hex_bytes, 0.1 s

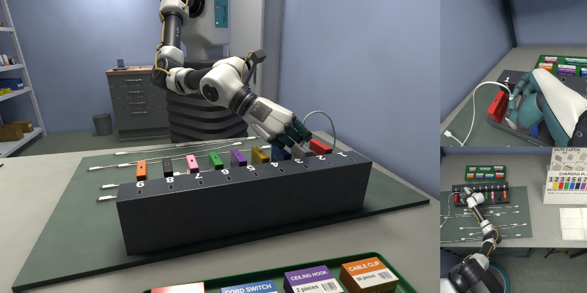R 180 210 534, 72 66 21, 32 -4 -95, 1, tips 18 35 107, 19 57 109, 7 45 63, -11 43 56, -22 41 51. Base. Camera 347, -1 39 92, 100 2 0

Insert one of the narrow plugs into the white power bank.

7F7800809800800800FFF800800800800800800800800800800800800800800800800800800
